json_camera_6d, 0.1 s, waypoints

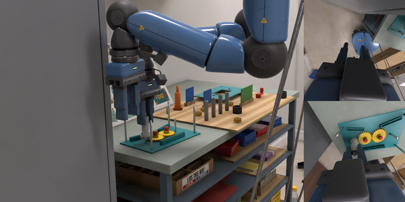R -20 55 1306, 4 97 23, 69 -19 70, 21. L -57 27 1042, 4 97 24, 51 -23 83, 39. Base. Camera 451, -4 -97 -24
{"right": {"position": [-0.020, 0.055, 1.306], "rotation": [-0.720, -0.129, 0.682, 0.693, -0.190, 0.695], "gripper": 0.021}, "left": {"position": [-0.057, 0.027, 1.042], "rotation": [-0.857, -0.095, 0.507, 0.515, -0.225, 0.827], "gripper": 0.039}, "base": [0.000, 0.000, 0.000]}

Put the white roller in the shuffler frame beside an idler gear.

{"right": {"position": [-0.019, 0.068, 1.310], "rotation": [-0.718, -0.144, 0.681, 0.695, -0.200, 0.691], "gripper": 0.017}, "left": {"position": [-0.057, 0.027, 1.042], "rotation": [-0.857, -0.096, 0.507, 0.515, -0.226, 0.827], "gripper": 0.039}, "base": [0.000, 0.000, 0.000]}
